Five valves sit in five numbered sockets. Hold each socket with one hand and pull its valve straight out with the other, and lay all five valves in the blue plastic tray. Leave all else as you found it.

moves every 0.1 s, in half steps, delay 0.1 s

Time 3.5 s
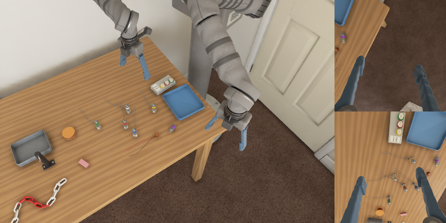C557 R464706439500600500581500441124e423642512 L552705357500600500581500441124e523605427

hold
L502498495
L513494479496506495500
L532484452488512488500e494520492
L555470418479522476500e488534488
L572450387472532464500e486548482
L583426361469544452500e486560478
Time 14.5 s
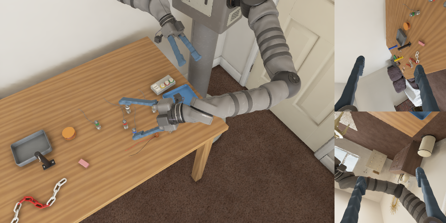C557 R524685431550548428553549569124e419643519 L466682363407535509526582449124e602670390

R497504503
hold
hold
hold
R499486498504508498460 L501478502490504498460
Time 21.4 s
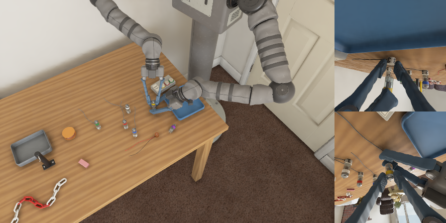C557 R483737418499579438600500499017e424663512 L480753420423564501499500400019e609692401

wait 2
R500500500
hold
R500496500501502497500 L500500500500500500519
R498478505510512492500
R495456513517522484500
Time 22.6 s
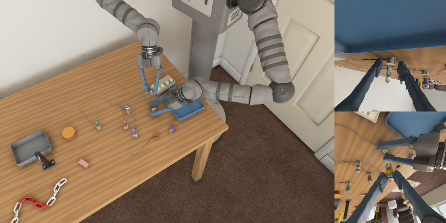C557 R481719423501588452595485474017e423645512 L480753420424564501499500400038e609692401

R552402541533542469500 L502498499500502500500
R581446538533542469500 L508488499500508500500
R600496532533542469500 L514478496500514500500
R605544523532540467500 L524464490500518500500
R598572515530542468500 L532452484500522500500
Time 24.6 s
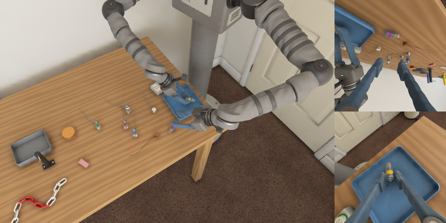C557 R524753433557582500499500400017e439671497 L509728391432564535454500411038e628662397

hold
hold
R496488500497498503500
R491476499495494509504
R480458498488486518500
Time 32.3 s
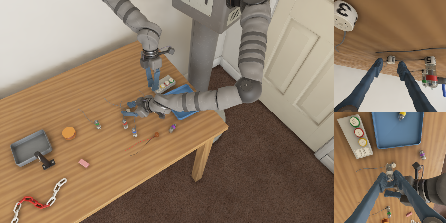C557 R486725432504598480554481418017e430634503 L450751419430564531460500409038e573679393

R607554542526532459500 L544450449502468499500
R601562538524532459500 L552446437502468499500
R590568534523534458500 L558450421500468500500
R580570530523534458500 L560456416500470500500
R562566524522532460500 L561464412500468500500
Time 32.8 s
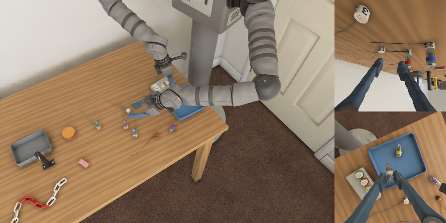C557 R509738441531595495525486404017e433648499 L460740408425564513483500402038e587670389

R545560518521530463500 L560470410500468500500
R529550512517524469500 L557480413500468500500
R518538506512518478500 L550486423500468500500
R510526502507512486500 L539498438500470500500
R505518502503506492510 L528504453500470500500
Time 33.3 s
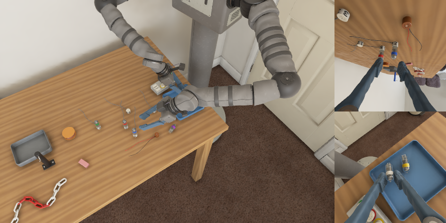C557 R519751445555584500502498400017e431667504 L473734388424565494507500400038e603669390

L515506474500480500500
L506504489
R500502500
hold
L500500500
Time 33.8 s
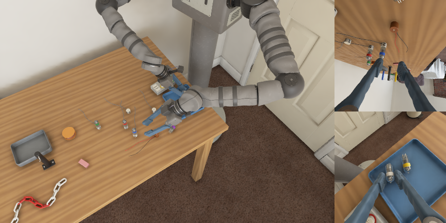C557 R520753445558582499500500400027e431670505 L476735382425565484521500402038e606671392

hold
hold
R496488500497496503500
R490476498492490508504
R475460493482478514500
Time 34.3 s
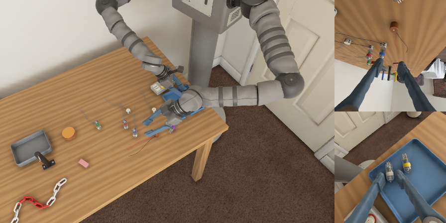C557 R520753445557582499500499400027e431670505 L476735382425565484521500402038e606671392

R462450486476466521500
R443442474470456526500
R428438463467452529500
R418440454465452530500
R414446449465452530500
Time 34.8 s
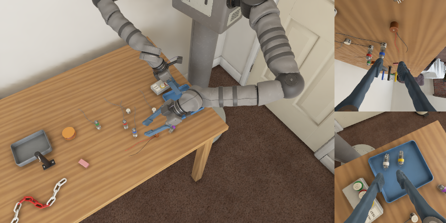C557 R510742441544590496527482405031e429658504 L477735382425565484521500402038e606671392

R411452444465452530500 L494500502
R410456440465450530500 L492502506
R410460436465452530500 L487502510
R413464432465452530500 L489502509
R414468430463452531500 L487502510
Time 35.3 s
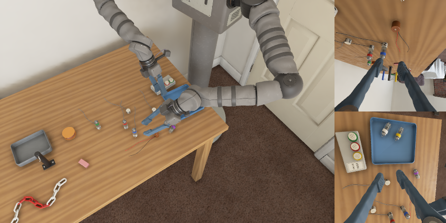C557 R490731428527595484565470430031e427651506 L475735383425565484521500402038e605672391

R414470425463452531500 L487502510
R419474421463452531500 L487502510
R424478417463452531500 L487502510
R430482410463452531500 L489504509
R435488408462452529500 L487504510
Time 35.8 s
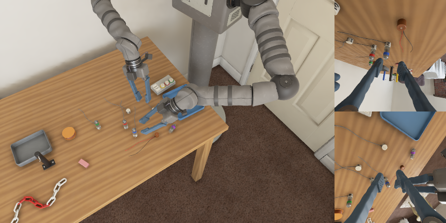C557 R472724411515592465591473469031e425652508 L472735385425565484521500402038e602674391

R452494407462452529500 L487502510
R470500413462452529500 L487502510
R487504427466456527500 L489502509
R496506445469462524500 L489502509e488502498
R501504467478476516500 Le491500499
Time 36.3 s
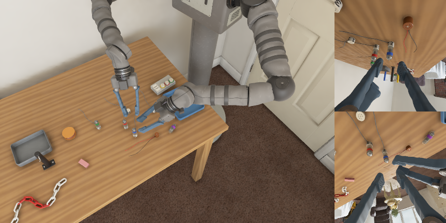C557 R462723392512583446599492510031e428661506 L470736387425565484521500402038e599675391

R505502485
hold
hold
hold
R501516497 L493514499
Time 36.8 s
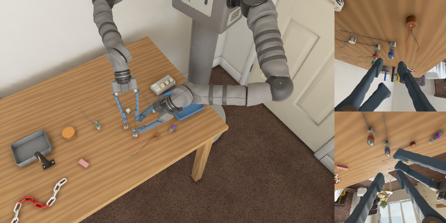C557 R462723388513579440598500521031e428664506 L468736388425565484521500402038e598675391

R500532496 L485528495
R501552493 L476544495
R501560491 L475548493
R501564493e516530491 L474550494
R501564493 L475546493
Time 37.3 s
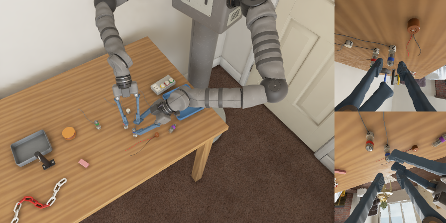C557 R462731386513579440598500521031e430669505 L465742387425565485520500402038e594679392

R501558493 L479542496
R502552495 L481534497
R500540496 L486526497
R501528497 L490518498
R499514498 L495510498
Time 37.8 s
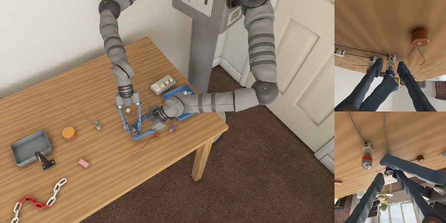C557 R463743385513579440598500521031e434675504 L460751386425565485520500402038e589684394

hold
hold
L500500500
hold
R500500500500500500469 L500500500500498500463
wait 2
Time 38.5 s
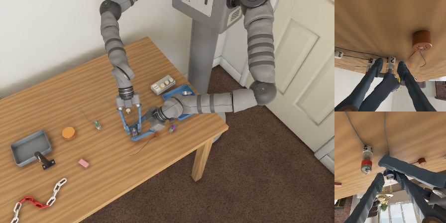C557 R463745385513579440598500521031e435676504 L460753386425565484521500402038e588685394

hold
hold
hold
hold
hold
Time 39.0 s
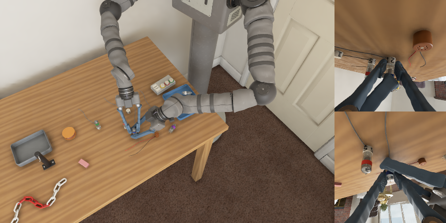C557 R463745385513579440598500521017e435676504 L460753386425565484521500402018e588685394

R500494500
R500488500
R502482499
R502476499
R502468499
R502460499
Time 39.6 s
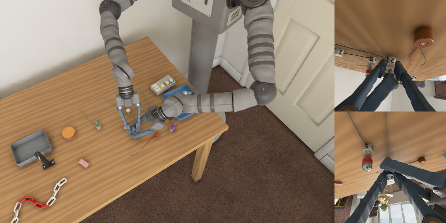C557 R462743385512579440598500521017e434675504 L459751386425564484521500402018e588685394

R502452499
R500454500
R499478503
hold
hold
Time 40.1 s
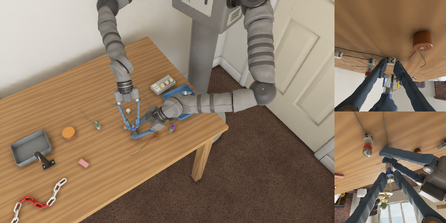C557 R463735385513579440598500521017e432671504 L460753386425565484521500402018e588685394

hold
hold
R490492517510512494500 L500500500500500500519
R482484534520526485500
R476472558527538478500
R479468574532542473500e470446521
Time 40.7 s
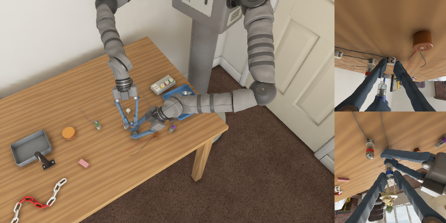C557 R461733388512582444599493511017e431669505 L460753386425565484521500402018e588685394

R496466588536544472500
R519470596538546471500
R551482591538546471500
R575494581538546471500 L502498499
R594508565538546471500 L507490501500502500500
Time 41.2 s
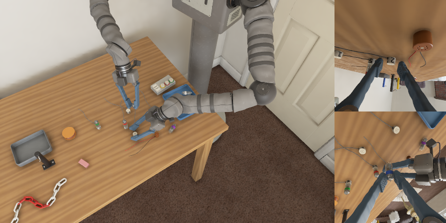C557 R464727408514591462593474472017e425658510 L460753386425564484521500402037e588685394

R604518552538546471500 L513480501500504500500e513478490
R608524541538546471500 L523468503e525468487
R610530534538546471500 L533460501500504500500
R609534528535546470500 L550448501500504500500
R609538522535546470500 L564442497500506500500
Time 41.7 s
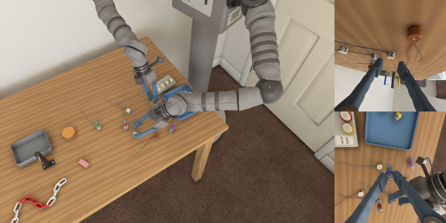C557 R487731418524595482569470434017e430654503 L464746387425564485519500402037e592681393

R607544516535546470500 L576440494
R603548513536546472500 L580444495500504500500
R597552509534546473500 L585450490500504500500
R587552507534546473500 L585456490502506499500
R572550502534546473500 L582464489
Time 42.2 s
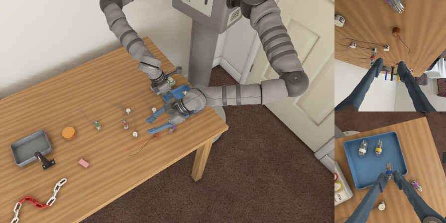C557 R510742421541591496534480408017e440661494 L482734385424564487516499401037e609670392

R554548499532544473500 L574472491502506499500
R539540499527538476500 L559486490
R525534498519530483500 L543496493500504500500
R514524498511518489500 L523502497
R508516499507510495510 L510502498500502500500
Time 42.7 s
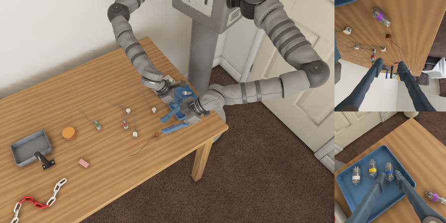C557 R520751421556583500503498400017e446672491 L496730383424564490513500401037e624661395

hold
R502504499
hold
L500500500
hold
hold
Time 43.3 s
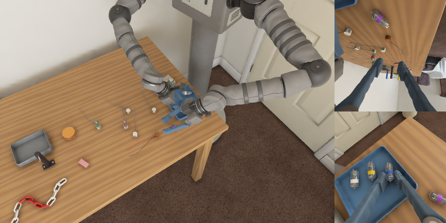C557 R521753421557582501501500400017e447674491 L496730383424564490512500401037e625661396

hold
hold
hold
hold
hold
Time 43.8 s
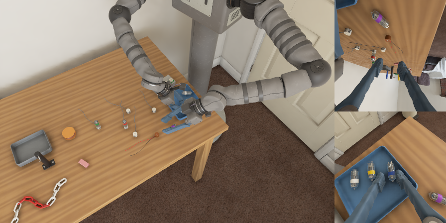C557 R521753421557582500501500400027e447674491 L496730383424564490512500401037e625661396

R494490500496496502500
R487478501492488506504
R475462502482478514500
R462454503476468521500e478440499
R442446501470460528500e471430503
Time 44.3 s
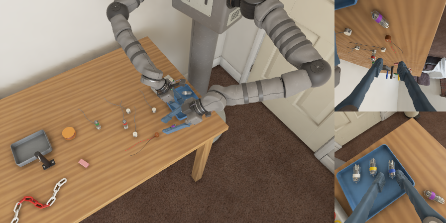C557 R518749421553585499510493401027e445671492 L496730383424564491512500401037e625661396

R425444497469456530500
R414444493467454531500
R408448493467454531500 L498500501
R405454490467454529500 L487502505
R401458487467454529500 L470506512
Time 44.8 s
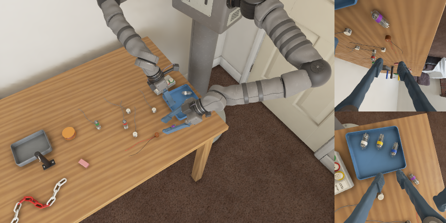C557 R501736420533594491546476414031e438657495 L496730383424564490512500401037e625661396

R402462483467454531500 L454508519
R401464481466454532500 L442510522
R401466481466454532500 L431510527
R400468479467454529500 L424512530e428528483
R401470472467454531500 L420514531
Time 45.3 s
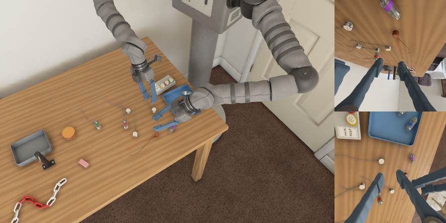C557 R478728416517595475578471445031e428651504 L484732388424564491512500401037e616665393

R403474469466454532500 L418512532
R404478462465456530500 L418512532
R406482457465456530500 L420512531
R419488447465454530500 L427510528
R437496444465454530500 L437510526
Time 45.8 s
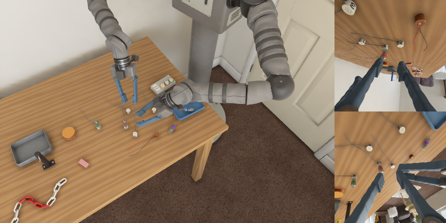C557 R457723408508589455597482483031e421654514 L466735395424564491512500401037e598672390

R462502446467458529500 L450508521
R481504454471466525500 L461506516
R495504472481478517500 L478504509
hold
L498500501
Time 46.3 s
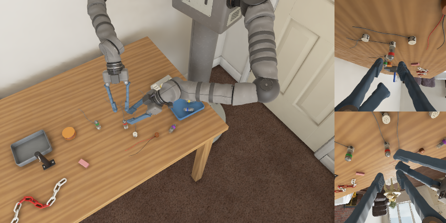C557 R450723399507579440599500512031e421662517 L457736399424564490512500401037e587677391

hold
hold
R501516497 L493514499
R500532494 L485528495
R501552491 L476542495
R501560491e511528491 L474548496
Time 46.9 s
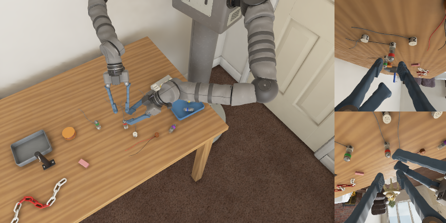C557 R450725398507579439599500512031e421664517 L456738398424564491512500401037e586678391

R501566493 L473550498
R503564492 L475548497
R501560493 L479542496
R500550494 L481534497
R500538496 L486524497
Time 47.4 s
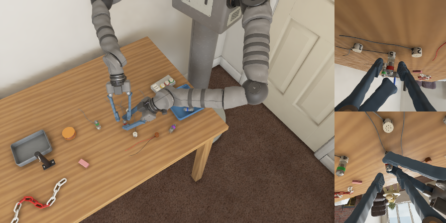C557 R451739396507579439599500512031e424671515 L450749398424565491512500401037e579684394

R501526497 L491518499
R502516499 L496510500
hold
hold
hold
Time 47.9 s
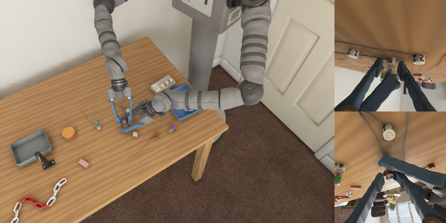C557 R451745395507579439599500512031e426675514 L448753397424564490512500401037e577686395

R498500501500500500469 L500500500500500500463
hold
hold
hold
hold
hold
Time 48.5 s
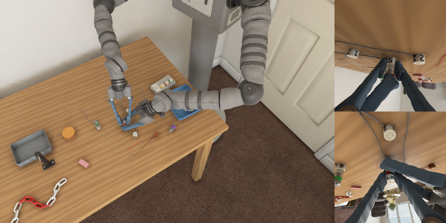C557 R451745396507579439599500512018e426675514 L448753397424564491512500401018e577686395

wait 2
R500494500
R500488500
R502480499
R502476499
R502468499
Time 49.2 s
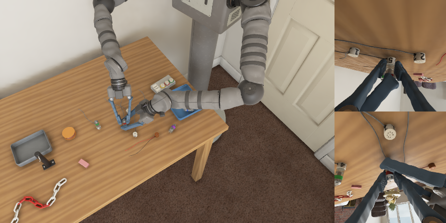C557 R450744396507579439599500512017e426674514 L448752397424564491512500401018e577686395

R502462499
R502454499
R499456503
R499476503
hold
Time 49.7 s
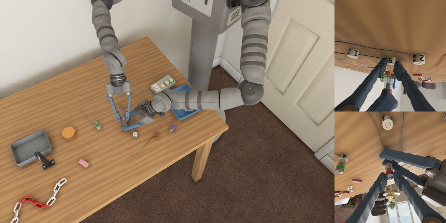C557 R451736395507579439599500512017e424670515 L448753397424564491512500401018e577686395

hold
hold
hold
R495486515508512492500 L500500500500500500519
R492470534519524483500
R497452555529538475500e482438508
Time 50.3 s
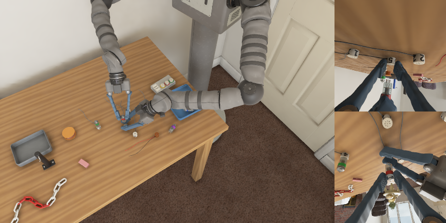C557 R451734396507579440599499510017e424669515 L448753397424564490512500401018e577686395

R510446572535544470500
R536450585538548467500
R562462591540550466500
R584482591542552465500
R600498584542550465500
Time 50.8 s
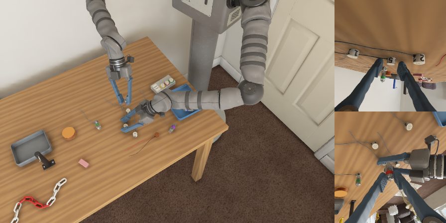C557 R455724412509590457594478474017e420655517 L448753397424564491512500401037e577686395

R607516574542550465500 L503494501500502500500
R612528566540550466500 L507486501500504500500e505480491
R614538559540552466500 L511478500500506500500e510472487
R613544552540552466500 L513470499500506500500e511468485
R612554549539550464500 L510460498500506500500
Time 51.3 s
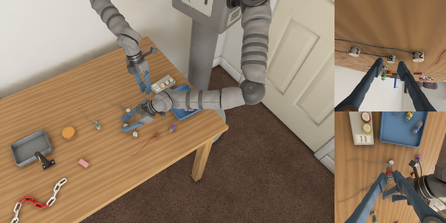C557 R478727428521596480568471433017e423650512 L449751397424564492510500401037e578684394

R607560544539550464500 L508450492500506500500
R598566537537550465500 L502446488500506500500
R588568528537550465500 L494446485502506499500
R569568521536550467500 L484450478502506499500
R554562514533546469500 L477454475500506500500
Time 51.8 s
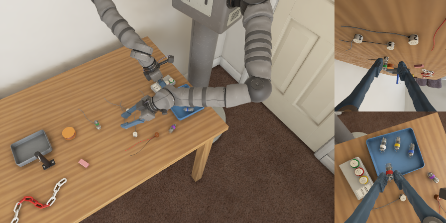C557 R501741437541591496529483406017e428659506 L450740396423564495506500400037e580675391

R534550509527538476500 L472462475500506500500
R521540504518528481500 L471474477500506500500
R513528501511518489500 L474488480500506500500
R507520501506508493510 L481500486500506500500
R502510499 L490504491
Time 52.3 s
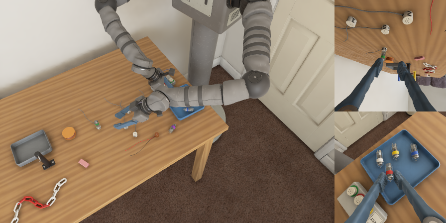C557 R510752439557582500501499400017e430671506 L444733390423564499501500400037e574667389

hold
hold
hold
hold
hold
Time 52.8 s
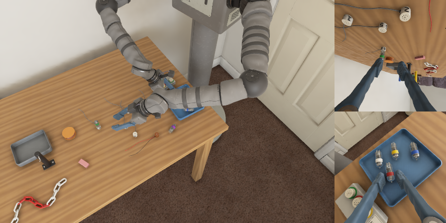C557 R510753439558582500499500400027e431672506 L443733389423564500500500400037e573666389

hold
R494488500495496504500
R483474501492490508504
R464458498485480517500
R442450492478470525500
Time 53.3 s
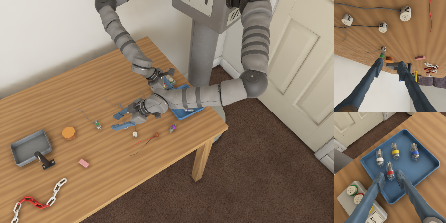C557 R508750439555583499503497400027e430670506 L443733389423564500500500400037e573666389

R418442487473462529500
R398440480469458530500
R384444473470458532500
R378450469470456532500 L498500501
R378454467470456532500 L493500503
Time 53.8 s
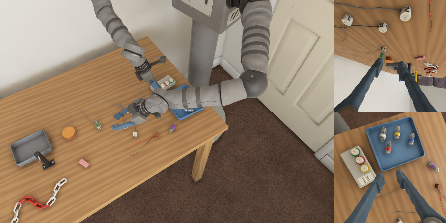C557 R488738435536593493535480408031e425657510 L443733389423564500500500400037e573666389

R376458463468458533500 L485502506
R375462461468458533500 L476504510e474498505
R374466458468458533500 L470506512
R375468455468458533500 L467506514
R376472452468458533500e485500530 L466506517
